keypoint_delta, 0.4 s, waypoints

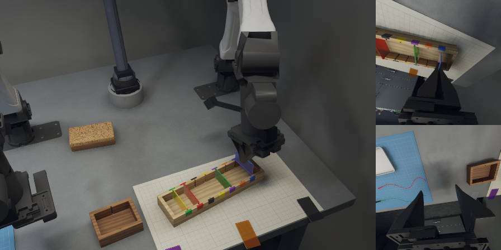R -293 541 391, 4 100 2, 90 -5 43, 75. L 125 599 572, 10 97 -23, 85 4 53, 1. Camera 656, 0 66 75, 100 0 0

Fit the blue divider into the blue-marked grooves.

R500500500 L500511498495503508503504513
